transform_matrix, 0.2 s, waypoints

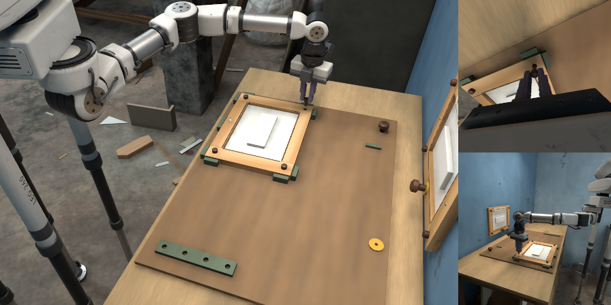R 784 311 918, 0 0 -100, 91 -41 0, 14. Base. Camera 652 -685 1594, -8 73 -68, 100 9 -2
matrix: 0.413 0.911 -0.005 0.784 0.911 -0.413 0.001 0.311 -0.001 -0.005 -1.000 0.918; gripper: 0.014
base: 0.000 0.000 0.000

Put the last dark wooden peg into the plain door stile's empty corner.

matrix: 0.413 0.911 -0.004 0.785 0.911 -0.413 0.000 0.309 -0.002 -0.003 -1.000 0.904; gripper: 0.000
